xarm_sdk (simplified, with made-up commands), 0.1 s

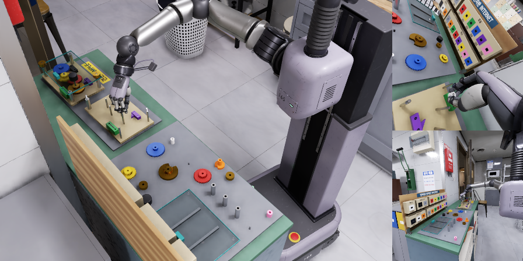R 548 -301 112, 0 0 -100, 79 61 0, 4, tips 13 30 104, 21 46 106, 6 47 105, -8 36 47. Base. Camera 845 648 1054, -35 -58 -74, -85 52 0
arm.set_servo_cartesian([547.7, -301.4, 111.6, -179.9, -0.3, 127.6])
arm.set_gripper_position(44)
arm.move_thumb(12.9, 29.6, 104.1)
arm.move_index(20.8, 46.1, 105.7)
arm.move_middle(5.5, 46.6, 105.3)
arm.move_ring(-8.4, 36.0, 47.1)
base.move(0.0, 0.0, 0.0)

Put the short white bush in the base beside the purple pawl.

arm.set_servo_cartesian([543.2, -357.1, 93.7, -180.2, 0.1, 130.8])
arm.set_gripper_position(0)
arm.move_thumb(13.7, 38.8, 101.0)
arm.move_index(19.3, 41.3, 103.7)
arm.move_middle(5.1, 42.2, 102.9)
arm.move_ring(-8.4, 36.0, 47.0)
base.move(0.0, -0.1, 0.0)
